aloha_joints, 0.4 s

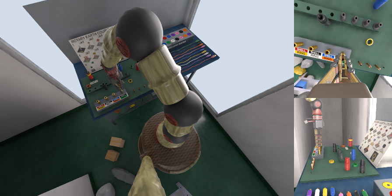R joints -16 11 30 102 0 38 0, 511 139 975, -2 -1 -100, 28 -96 0, 6. Torso joints 268. Camera 30 164 1737, 36 -20 -91, -48 -88 0
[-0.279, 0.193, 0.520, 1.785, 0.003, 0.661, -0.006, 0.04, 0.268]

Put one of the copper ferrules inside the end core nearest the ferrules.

[-0.279, 0.196, 0.522, 1.783, 0.004, 0.658, -0.007, 0.00, 0.268]
